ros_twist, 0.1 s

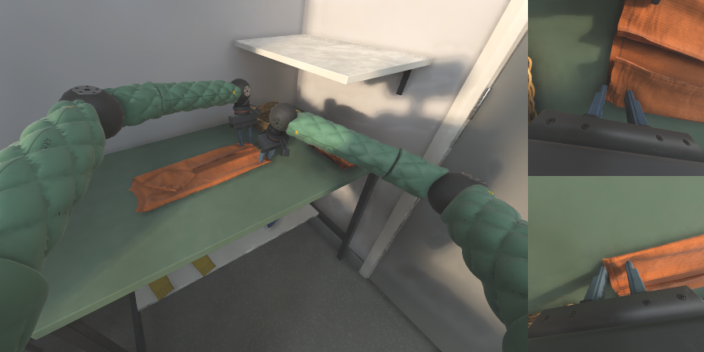R 856 33 19, 25 28 -93, -62 78 6, 33. L 971 125 18, -19 -8 -98, -62 78 6, 32. Base. Head 3 39. Camera 149 4 510, 77 4 -64, 5 -100 0

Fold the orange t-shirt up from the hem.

right_twist: {linear: {x: -0.007, y: 0.011, z: -0.002}, angular: {x: 0.02, y: 0.01, z: 0.00}}
right_gripper: {position: 0.030}
left_twist: {linear: {x: -0.004, y: 0.010, z: -0.002}, angular: {x: 0.05, y: 0.01, z: 0.00}}
left_gripper: {position: 0.029}
cmd_vel: {linear: {x: 0.000, y: 0.000}, angular: {z: 0.00}}
head: {pan: 0.00, tilt: 0.00}
